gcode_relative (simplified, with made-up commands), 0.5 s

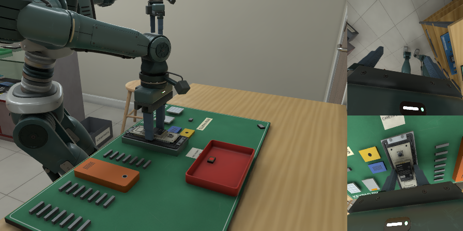R 244 -452 50, -1 0 -100, -70 -71 0, 46. L 453 242 196, 0 0 -100, 0 -100 0, 110. Base. Camera 65 -1098 383, 31 86 -40, 94 -33 1

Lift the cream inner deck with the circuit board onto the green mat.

T1 G91 G1 X-45.9 Y-29.9 Z13.1 A0.0 B0.0 C0.0 S35.1
